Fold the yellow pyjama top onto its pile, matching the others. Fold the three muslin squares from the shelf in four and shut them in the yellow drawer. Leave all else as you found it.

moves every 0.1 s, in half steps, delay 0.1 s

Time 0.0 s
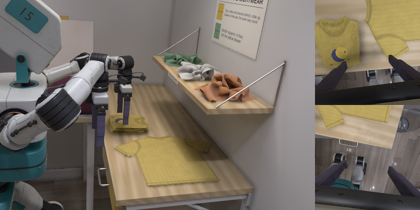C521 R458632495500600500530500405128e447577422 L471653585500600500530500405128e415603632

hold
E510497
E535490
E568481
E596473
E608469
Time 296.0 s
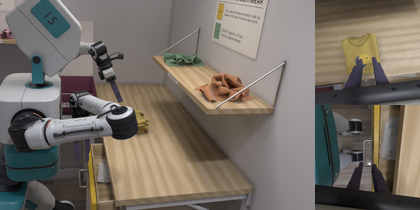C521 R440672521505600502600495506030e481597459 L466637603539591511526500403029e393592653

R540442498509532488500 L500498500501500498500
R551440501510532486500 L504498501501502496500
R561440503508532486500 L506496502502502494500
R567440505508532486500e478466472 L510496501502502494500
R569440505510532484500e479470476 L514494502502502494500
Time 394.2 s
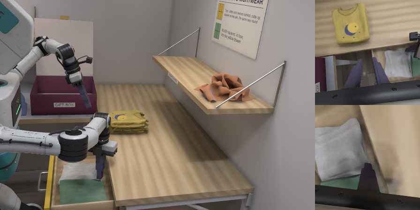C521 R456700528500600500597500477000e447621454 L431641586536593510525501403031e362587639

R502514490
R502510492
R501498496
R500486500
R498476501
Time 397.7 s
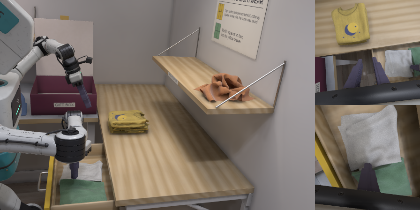C521 R430693521500600500598500480000e446615447 L431641586536593510525501403031e362587639

R469442484500488500520
R464434478500488500500
R464436478498490500500e493458488
R477460486498494500500
R491486496
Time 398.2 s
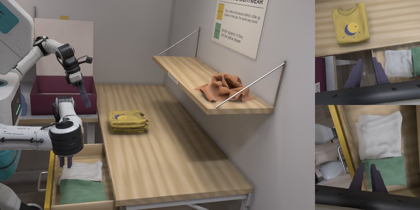C521 R422677516501600501599499490020e444606444 L431641586536593510525501403031e362587639

R498500500500500502500
hold
hold
hold
R472500497500490500503
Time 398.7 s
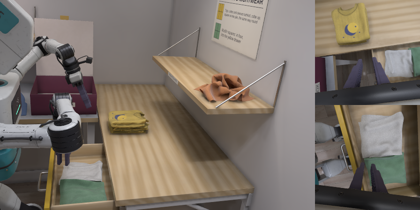C521 R421677516500600500600500490020e444606444 L431641586536593510525501403031e362587639

R444500494500480500505
R438500492500476500500
R444500494500476502508
R452500496500476502500
R457502497500478502500
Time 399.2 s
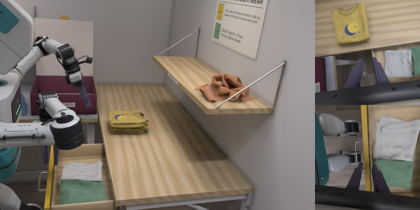C521 R408677514500600500600500509028e445606448 L431641586536593510525501403031e362587639

R466508497500484500500
R471516499500490500500e501498521
R475524500500492502500
R479532501500492502500
R485536500500492500500
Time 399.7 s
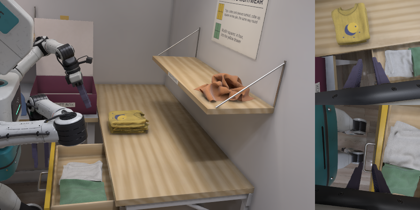C521 R399682514499600500597501522028e446607455 L431641586536593510525501403031e362587639

R490538499500494500500
R494538500500496500500
R498540500
R500540500
R500540500
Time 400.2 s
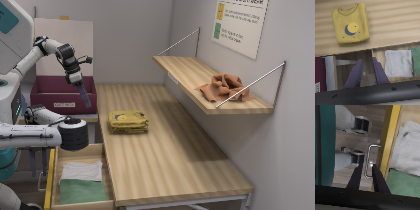C521 R397693513500600499597501526028e446614458 L431641586536593510525501403031e362587639

R500542500
R500542500502500500497
R500536500500500500497
R500528500500500500500
R500516500500500500497
